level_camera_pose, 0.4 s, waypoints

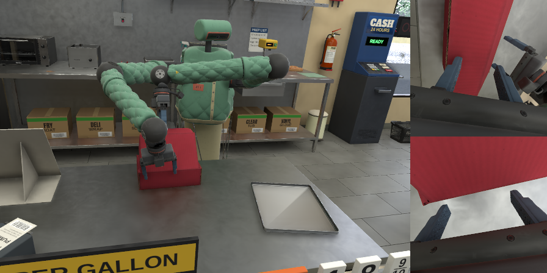R -135 564 992, 6 95 30, 96 -14 26, 100. L -147 431 1148, 10 91 -40, 23 -41 -88, 54. Base. Camera 1445, 2 38 93, 100 -6 0
R466641498506595530596486526100 L463608537510591460523459412054 B500500500

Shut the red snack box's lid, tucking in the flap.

R466644500506595530596486526100 L463613538512588455523453415054
